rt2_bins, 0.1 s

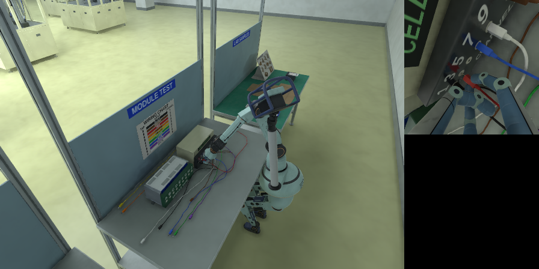R 421 265 61, 49 0 -87, -87 -1 -49, 18, tips 0 28 102, 11 0 143, -11 1 143. Base. Camera -255 1433 1350, 41 -68 -61, -86 -50 -1

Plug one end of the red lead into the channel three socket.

0 129 128 128 128 128 128 249 128 128 128 128 128 128 128 128 128 128 128 128
